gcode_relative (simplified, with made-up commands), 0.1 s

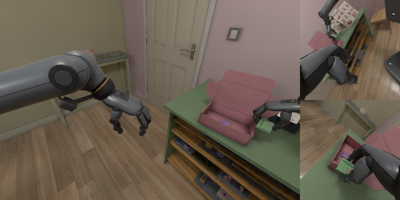R 507 -515 929, 0 0 -100, 77 64 0, 44, tips 18 15 124, 26 75 125, 6 75 125, -15 75 121. L 405 49 1021, -1 0 -100, 0 100 0, 50, tips 17 -14 123, 27 -80 125, 6 -81 124, -16 -80 121. Base. Camera 138 -3 1316, 82 -2 -57, -3 -100 0

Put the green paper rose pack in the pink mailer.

T1 G91 G1 X12.6 Y10.8 Z-2.1 A0.0 B0.0 C-0.5 S28.9
T2 G91 G1 X0.0 Y0.0 Z0.0 A0.0 B0.0 C0.0 S50.4
